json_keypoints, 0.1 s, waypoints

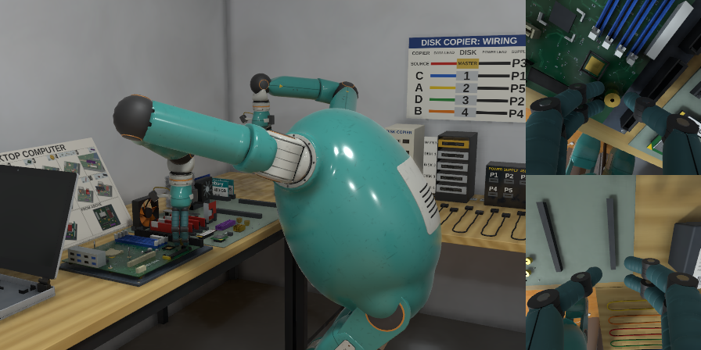R 382 -365 180, 0 0 -100, -9 -100 0, 24, tips 0 -21 146, 12 20 147, -12 20 147. L 381 172 37, 3 -1 -100, 41 -91 2, 21, tips 0 21 146, 12 -18 147, -12 -18 147. Base. Camera -416 1470 500, 39 -90 -19, -92 -40 -1
{"right": {"points": [381.9, -364.0, 300.4, 383.5, -342.6, 180.3, 379.8, -386.6, 180.5], "thumb": [0.0, -21.3, 145.8], "index": [11.5, 20.1, 146.8], "middle": [-11.5, 19.7, 146.7]}, "left": {"points": [377.4, 172.5, 156.8, 389.1, 153.0, 37.2, 372.0, 190.6, 36.5], "thumb": [0.0, 20.5, 145.6], "index": [11.5, -18.2, 146.5], "middle": [-11.5, -17.6, 146.7]}, "base": [0.0, 0.0, 0.000]}

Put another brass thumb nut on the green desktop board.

{"right": {"points": [381.9, -364.0, 300.4, 383.4, -342.9, 180.3, 379.7, -386.3, 180.5], "thumb": [0.0, -21.4, 145.7], "index": [11.5, 19.2, 146.8], "middle": [-11.5, 19.5, 146.8]}, "left": {"points": [377.5, 171.5, 156.5, 390.5, 149.0, 37.0, 370.7, 192.5, 36.2], "thumb": [0.0, 23.7, 145.5], "index": [11.5, -21.4, 146.5], "middle": [-11.5, -22.5, 146.9]}}
